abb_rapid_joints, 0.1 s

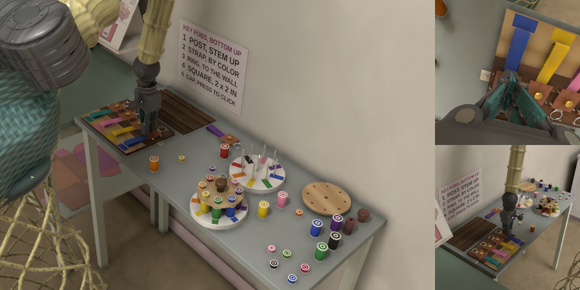R joints 112 -12 21 109 100 16 -72, 577 34 45, 2 -1 -100, 16 99 0, 0. Torso joints 846. Base. Camera -363 -899 905, 68 46 -57, 60 -79 7
MoveAbsJ [112.4,-12.0,20.8,109.1,99.8,15.5,-72.0], vmax, fine, tool0;
g_MoveTo 0.0;
Set_torso [846.5];
Set_base [0.0,0.0,0.0];

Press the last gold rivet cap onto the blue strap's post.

MoveAbsJ [110.3,-10.2,21.7,107.7,101.6,17.3,-75.5], vmax, fine, tool0;
g_MoveTo 0.4;
Set_torso [844.5];
Set_base [0.1,0.0,0.0];
